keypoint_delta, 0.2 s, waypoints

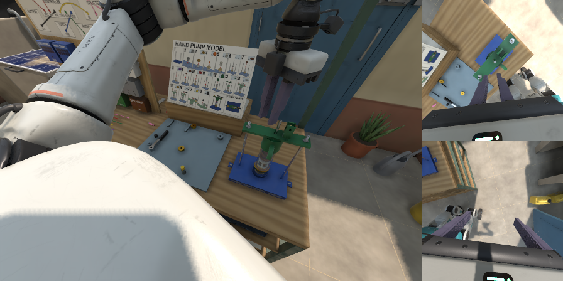R 459 184 -159, 0 100 0, 71 0 -70, 128. L 155 243 331, 1 100 1, 47 0 -88, 26. Base. Head 45 46. Camera 551, 0 71 70, 100 0 0

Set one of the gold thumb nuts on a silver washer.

R500500501499500500499499500 L451521519506500484490500512 B500500500
